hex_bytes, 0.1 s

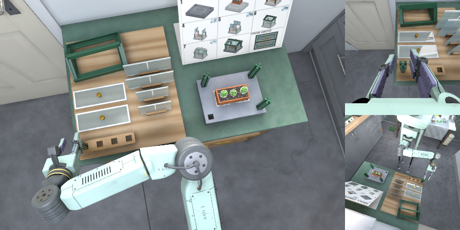R -321 863 102, -13 71 70, 98 0 18, 35. Base. Camera 1035, 1 98 22, 100 -1 0

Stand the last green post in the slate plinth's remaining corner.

7F1805816800800800B52800800800
